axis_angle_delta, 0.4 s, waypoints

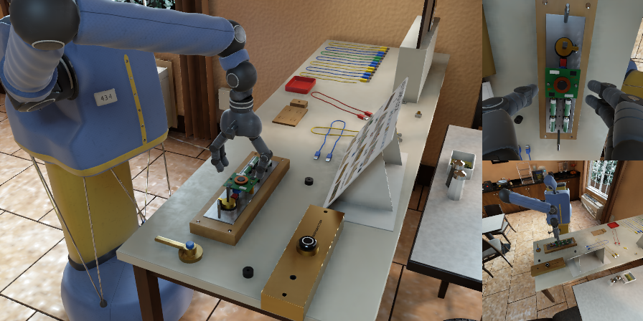R 637 34 114, -2 -1 -100, -95 -30 2, 89, tips 0 -56 176, 15 55 178, -15 55 178. Base. Camera 1390 -781 816, -58 63 -52, 74 67 -1

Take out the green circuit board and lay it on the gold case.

position: 0.0 0.0 -1.1; rotation: 0.69 0.72 0.07 0.4; gripper: 9.0; thumb: 0.0 0.0 0.0; index: 0.0 0.0 0.0; middle: 0.0 0.0 0.0
base: 0.0 0.0 0.0
